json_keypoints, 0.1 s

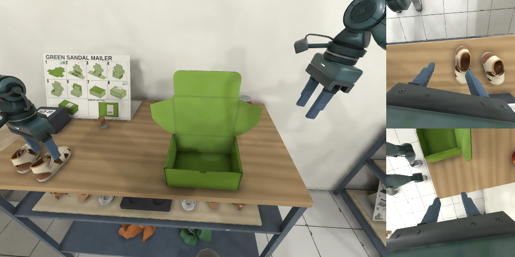R 531 -259 259, 0 16 -99, 100 -1 0, 50. L 471 489 106, -1 2 -100, 29 96 1, 75. Base. Head 4 38. Camera 115 6 496, 79 6 -61, 7 -100 0
{"right": {"points": [530.5, -278.6, 377.8, 495.6, -259.2, 259.4, 565.7, -259.7, 259.3]}, "left": {"points": [472.5, 487.0, 226.1, 484.5, 534.3, 106.7, 457.2, 443.6, 105.6]}, "base": [0.0, 0.0, 0.000], "head": [0.072, 0.659]}

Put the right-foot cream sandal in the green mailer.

{"right": {"points": [530.7, -278.6, 377.7, 495.7, -259.2, 259.3, 565.8, -259.7, 259.3]}, "left": {"points": [467.9, 510.1, 226.2, 473.1, 557.9, 106.4, 461.2, 463.9, 105.9]}, "head": [0.070, 0.659]}
